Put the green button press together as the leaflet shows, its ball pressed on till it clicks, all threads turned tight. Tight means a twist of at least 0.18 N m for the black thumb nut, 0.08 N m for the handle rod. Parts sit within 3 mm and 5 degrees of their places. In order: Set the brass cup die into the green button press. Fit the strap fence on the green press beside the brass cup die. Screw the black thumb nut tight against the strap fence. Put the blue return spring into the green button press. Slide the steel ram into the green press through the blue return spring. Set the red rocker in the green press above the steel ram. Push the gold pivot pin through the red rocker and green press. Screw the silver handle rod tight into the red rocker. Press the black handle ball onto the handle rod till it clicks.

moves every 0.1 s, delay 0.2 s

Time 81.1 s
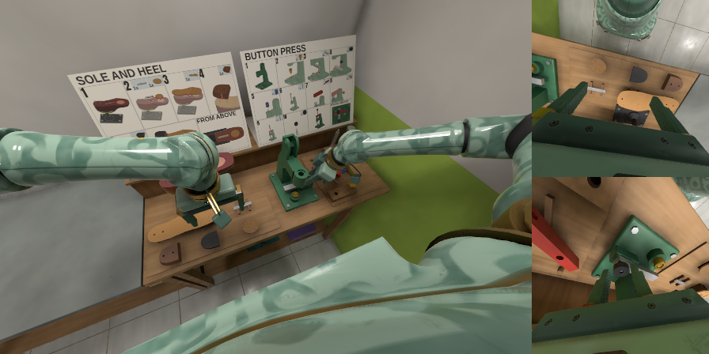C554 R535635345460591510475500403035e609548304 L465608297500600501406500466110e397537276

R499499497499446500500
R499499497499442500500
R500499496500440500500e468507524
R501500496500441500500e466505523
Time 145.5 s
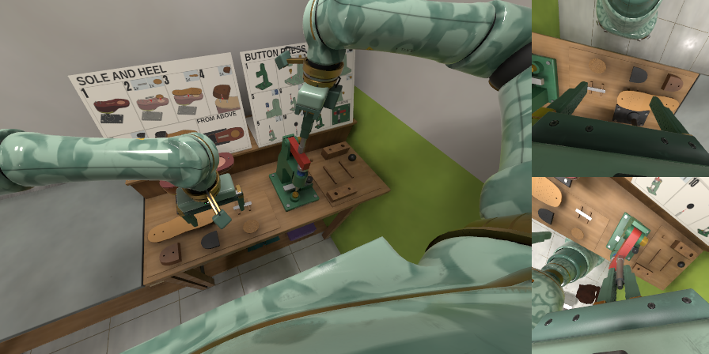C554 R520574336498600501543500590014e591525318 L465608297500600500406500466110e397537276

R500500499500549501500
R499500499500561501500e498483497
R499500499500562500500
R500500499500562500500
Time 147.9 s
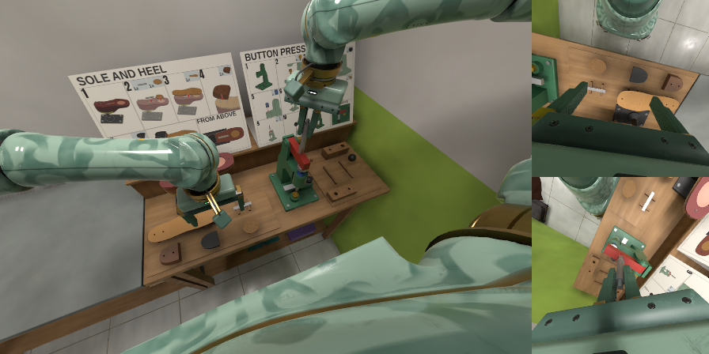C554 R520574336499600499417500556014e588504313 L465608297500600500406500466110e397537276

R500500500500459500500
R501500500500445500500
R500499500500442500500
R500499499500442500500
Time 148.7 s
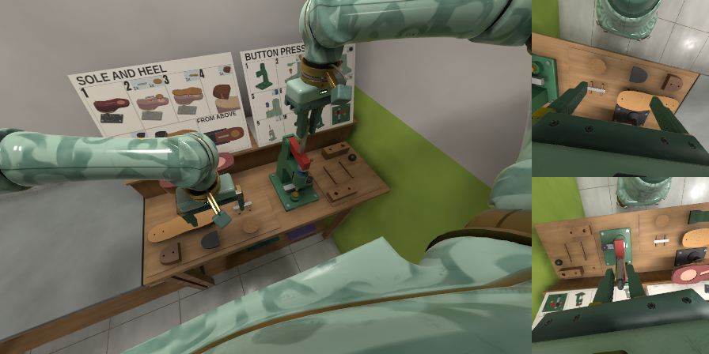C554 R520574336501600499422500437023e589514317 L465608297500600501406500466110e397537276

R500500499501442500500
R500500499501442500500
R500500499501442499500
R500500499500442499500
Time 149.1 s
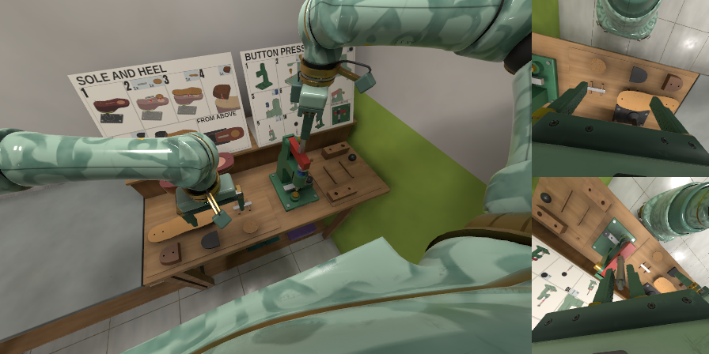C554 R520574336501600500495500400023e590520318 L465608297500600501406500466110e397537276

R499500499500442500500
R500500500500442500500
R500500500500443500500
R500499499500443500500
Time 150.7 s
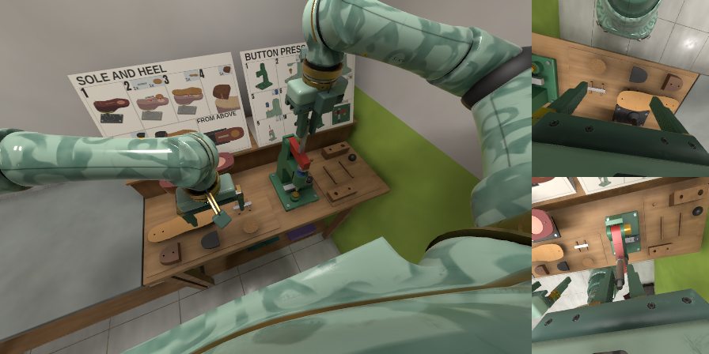C554 R520574335499600501596501528023e590534320 L465608297500600500406500466110e397537276

R500499500500559500500
R500499500500559500500
R500499499500559500500
R500499499500559500500
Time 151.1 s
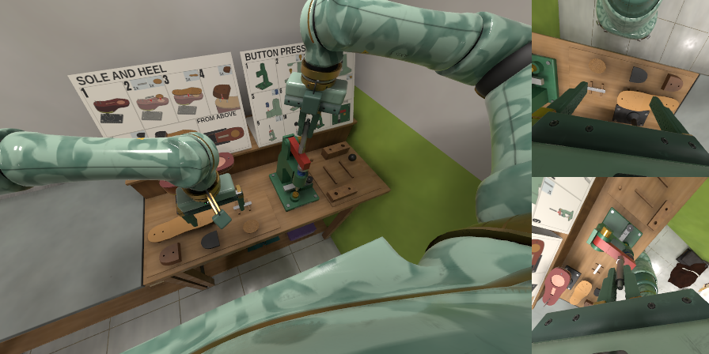C554 R520574336501600502585500447013e590528319 L465608297500600500406500466110e397537276

R500499499500558500500
R500499499500558500500
R501499499500559500500
R501499499500559500500
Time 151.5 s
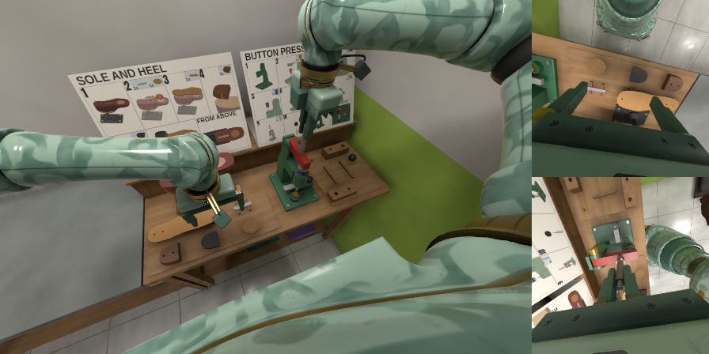C554 R520574336502600500517500401014e590522318 L465608297500600500406500466110e397537276

R500499499500559500500
R500499499500559500500
R501499499500559500500
R501499499500559500500
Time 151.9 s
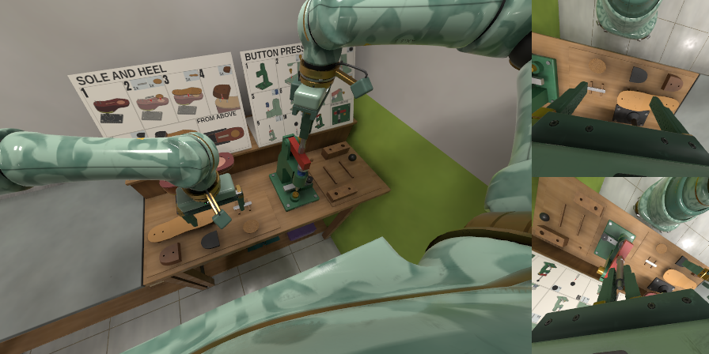C554 R520574336501600499437500423014e589516317 L465608297500600500406500466110e397537276

R500499499500559500500
R500499499500559500500
R500499499500558500500
R500499499500559500500
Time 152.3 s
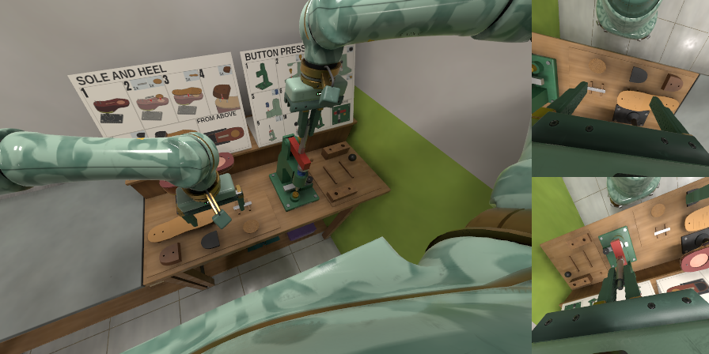C554 R520574336500600498400500497014e589510315 L465608297500600500406500466110e397537276

R500499499500558500500e497481493
R500499499500555500500
R500499499500549500500
R500499499500536500500
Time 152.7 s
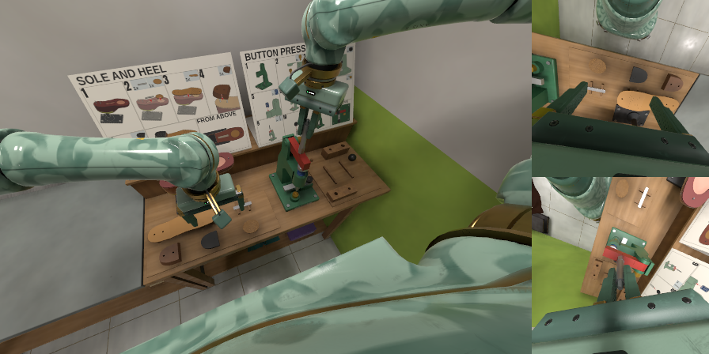C554 R520575336498600499430500571014e587503313 L465608297500600501406500466110e397537276

R500499499500522500500
R500499499500510500500
hold
hold
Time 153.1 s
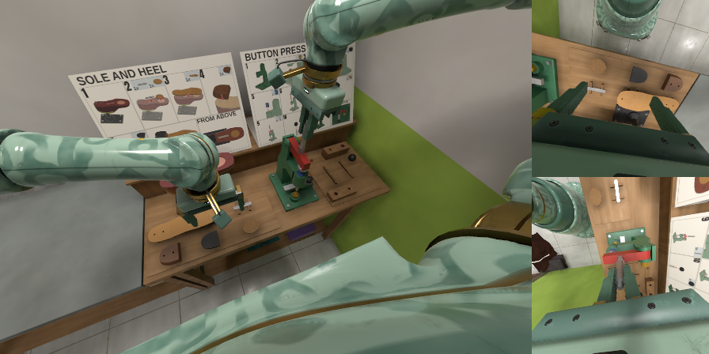C554 R520575336498600499461500592014e586500311 L465608297500600500406500466110e397537276

R500499499500477500510
R500499499500453500509
R500499499500443500500
R500500500500442500500
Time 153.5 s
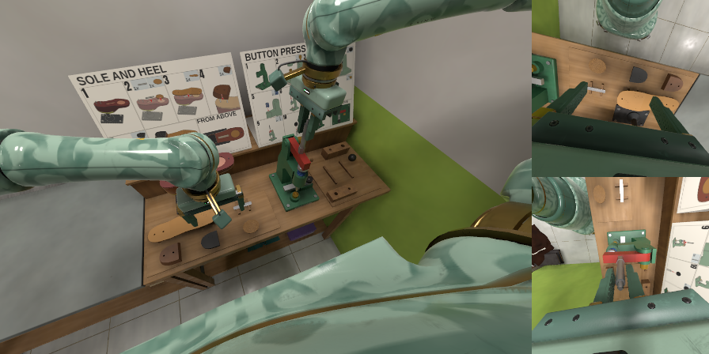C554 R520574336498600499434500575023e587503313 L465608297500600501406500466110e397537276

R500500500500442500500
R501500500500442500500
R501500499500442500500
R500500499500441499500
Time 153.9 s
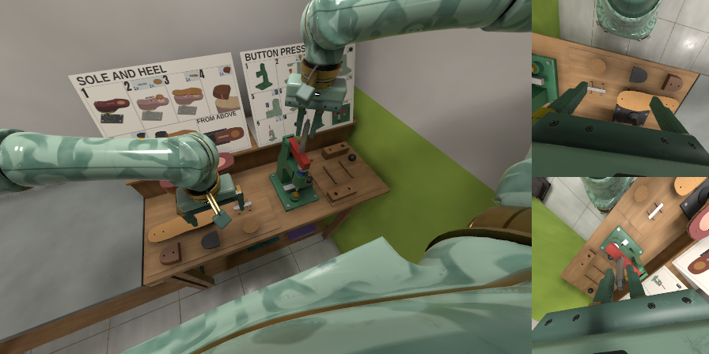C554 R520574336500600498400500502023e589510315 L465608297500600501406500466110e397537276

R500500500500441499500
R500500500500442500500
R500500500500443500500
R500500499500442500500
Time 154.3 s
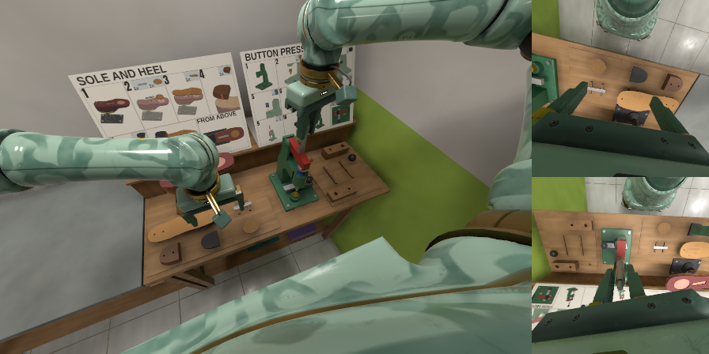C554 R520575336501600499432500426023e589516317 L465608297500600501406500466110e397537276

R500500499500442500500
R500500500500442500500
R500499500501442500500
R500499499501442500500
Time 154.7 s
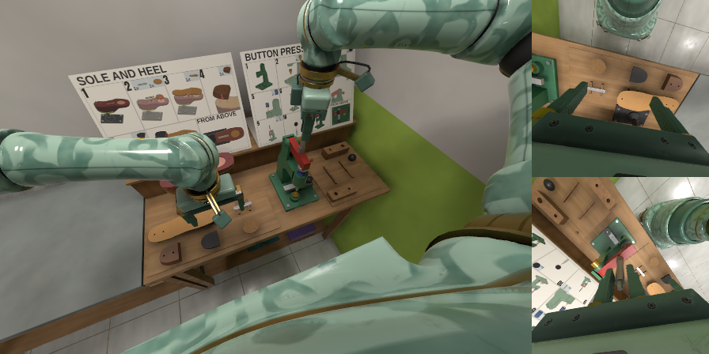C554 R520575336502600500509500400023e590522318 L465608297500600501406500466110e397537276

R500500499500442500500
R500500500500442500500
R500500500500441500500
R500500499501441500500
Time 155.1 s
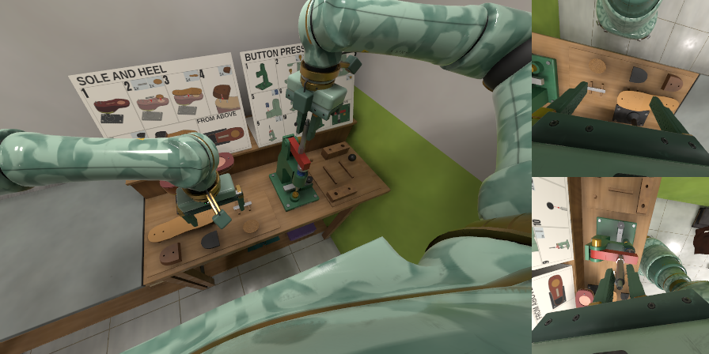C554 R520575336501600501580500440023e590528319 L465608297500600501406500466110e397537276

R500500499501442500500
R500499499500443500500
R500499499500446500500
R500500500500451500500
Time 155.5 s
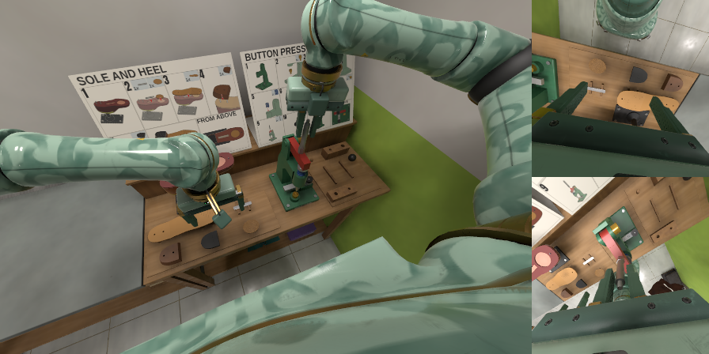C554 R520575335499600502598501520023e590534320 L465608297500600501406500466110e397537276

R500500500500464500500
R500500499500478500500
R500500499500490500500
hold
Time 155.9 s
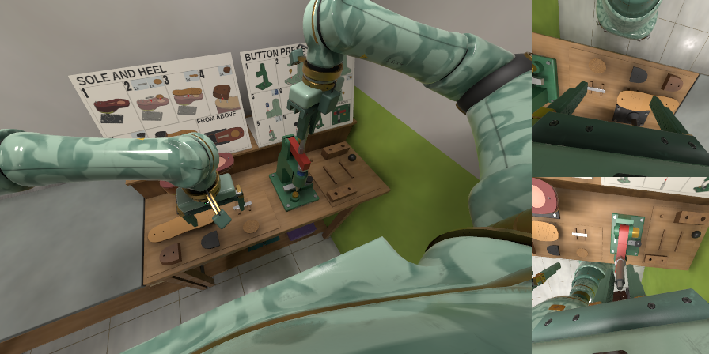C554 R520575335498600501574501568023e590538320 L465608297500600500406500466110e397537276

hold
hold
R500499499500525500485
R500499499500550500500
R500499500500562500500
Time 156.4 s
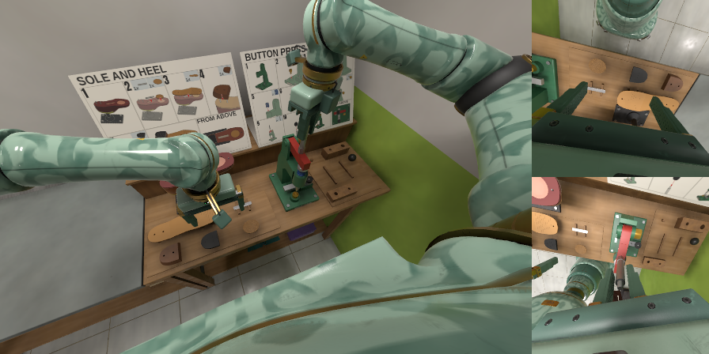C554 R520575335498600501574501568023e590537320 L465608297500600500406500466110e397537276

R500499500500562500500
R500499500500562500500
R500499500500562500500
R500499500500562500500
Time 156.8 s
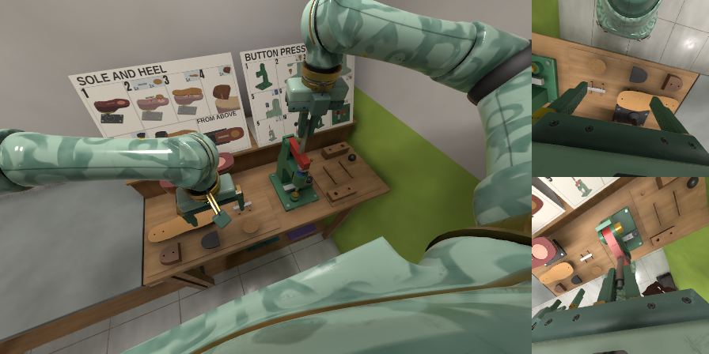C554 R520575336500600502599501487014e590530319 L465608297500600501406500466110e397537277

R500499500500562500500
R500499500500562500500
R500499499500562500500
R500499499500562500500
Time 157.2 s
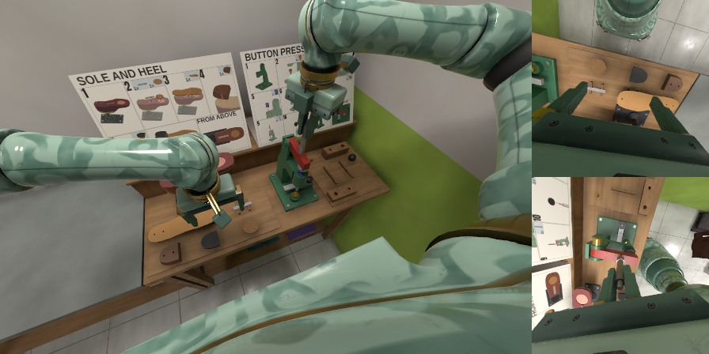C554 R520575336501600501552500415014e590524319 L465608297500600500406500466110e397537276

R500499499500562500500
R500499499500562500500
R501499499500562500500
R501499499500562500500
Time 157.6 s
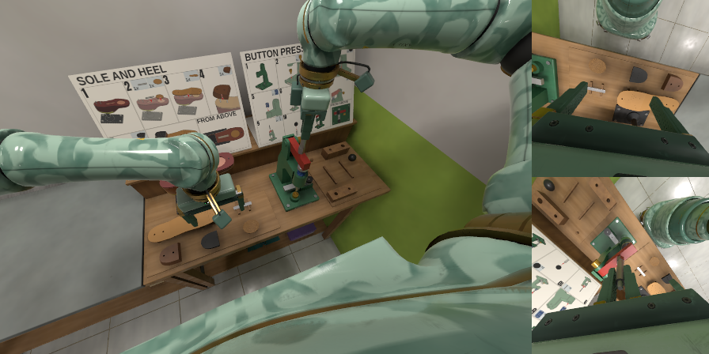C554 R520575336502600499466500406014e589517318 L465608297500600500406500466110e397537276

R500499499500562500500
R500499499500562500500
R500499499500562500500
R500499499500561500500
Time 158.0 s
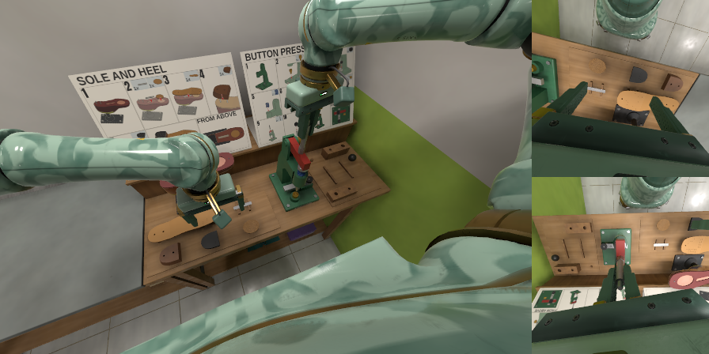C554 R520575336501600498405500468014e589511316 L465608297500600500406500466110e397537276

R500499499500561500500
R500499499500558500500
R500499499500552500500
R500499499500538500500
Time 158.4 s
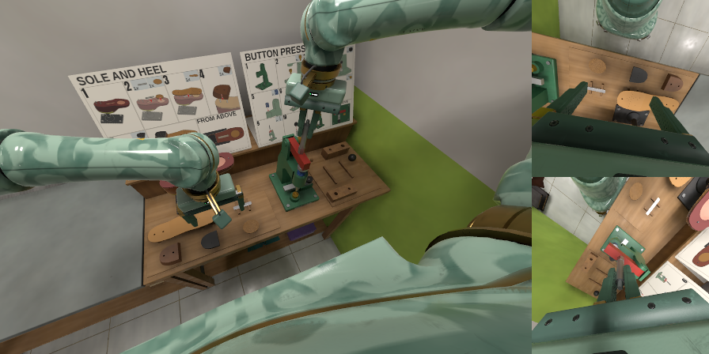C554 R520575336499600498415500552014e588505313 L465608297500600500406500466110e397537276

R500499499500523500500
R500499499500511500500
hold
hold
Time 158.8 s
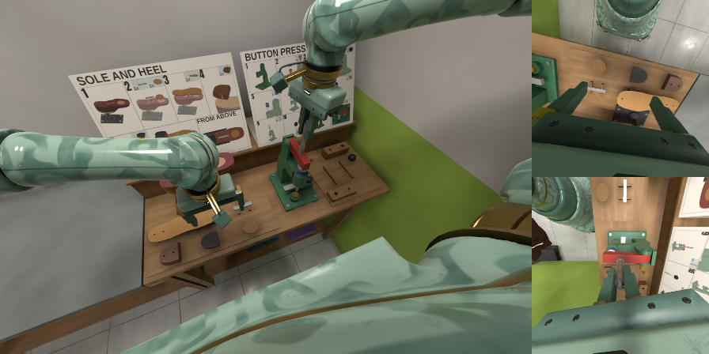C554 R520575336498600499449500586014e587502312 L465608297500600500406500466110e397537276

R500499499500477500510
R500499499500453500509
R500499499500443500500
R501500500500442500500
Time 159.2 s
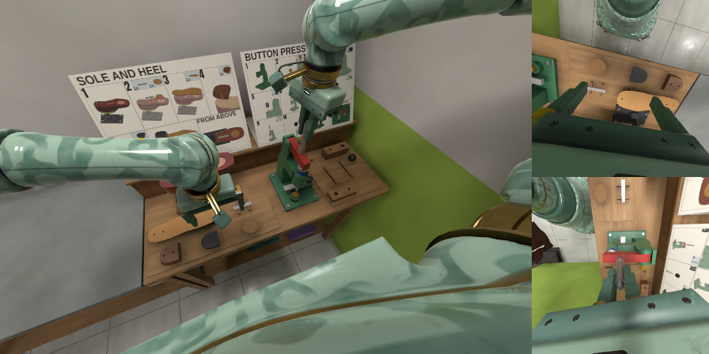C554 R520575336498600499433500575024e588505313 L465608297500600500406500466110e397537276

R500500500500442500500
R500500500500442500500
R500500500500442500500
R500500500500442500500
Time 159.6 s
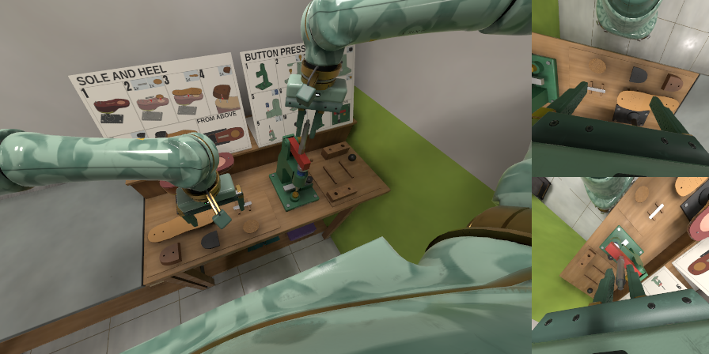C554 R520575336500600498400500500023e589511316 L465608297500600501406500466110e397537276

R500500499500442499500
R500500499501442499500
R500500499500443500500
R500499500500443500500
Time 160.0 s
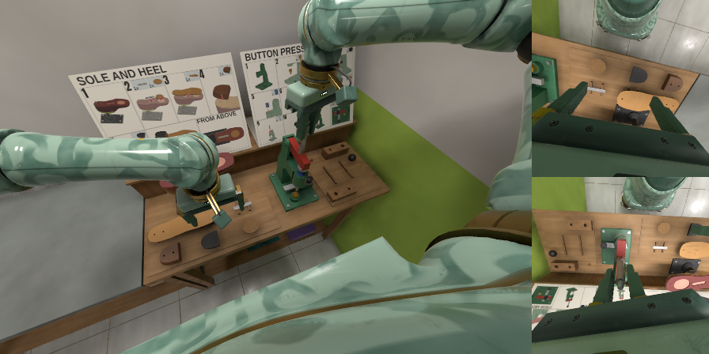C554 R520575336502600499433500426023e589517318 L465608297500600500406500466110e397537276

R500500500500443500500
R500500500500442500500
R500500499500442500500
R500499499501442500500
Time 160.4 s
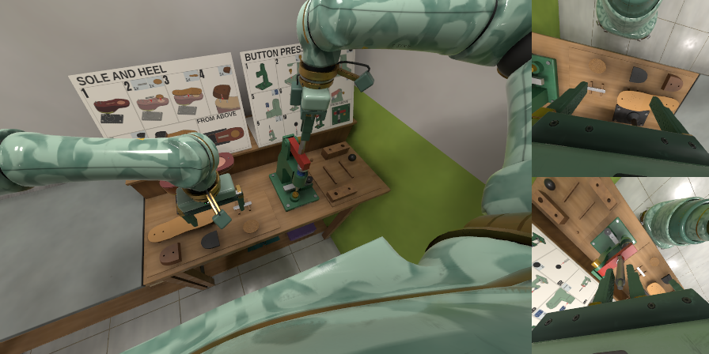C554 R520575336502600500509500400023e589523319 L465608297500600501406500466110e397537276

R500500499501442500500
R500500500500443500500
R500500500500443500500
R500499499500443500500
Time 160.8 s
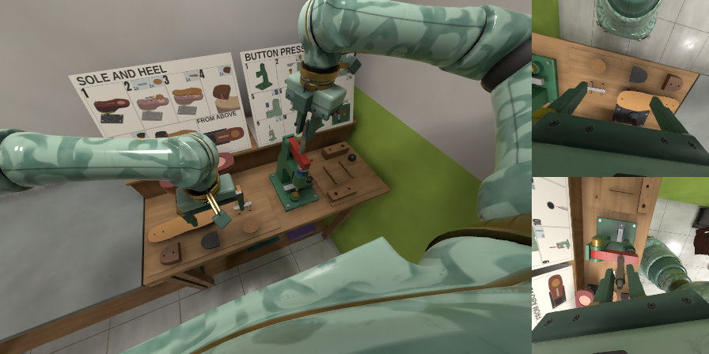C554 R520575336501600502580501441023e590529319 L465608297500600501406500466110e397537276

R500499499500442500500
R500500499500442500500
R500500500501446500500
R500500499501452500500
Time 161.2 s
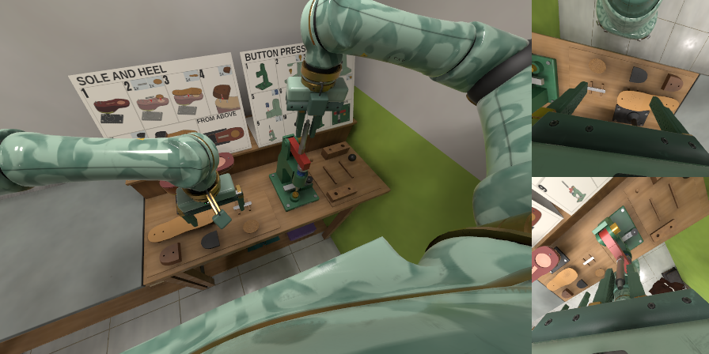C554 R520575336499600501598501519023e590535320 L465608297500600501406500466110e397537276

R500500499500465500500
R500500499500478500500
R500500500500490500500
hold
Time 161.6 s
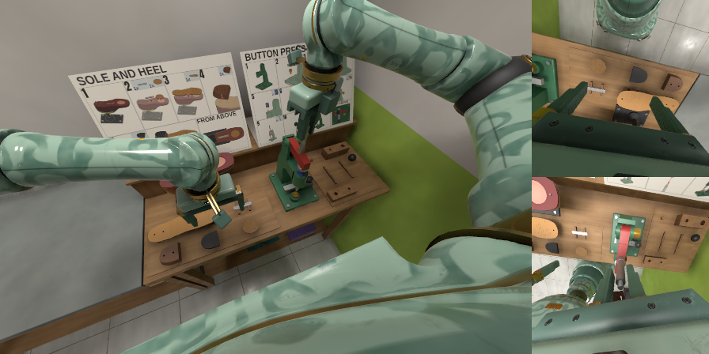C554 R520575335498600501570501572023e589539320 L465608297500600501406500466110e397537276

hold
R500499499
R500499499500504500485
R500499499500524500500
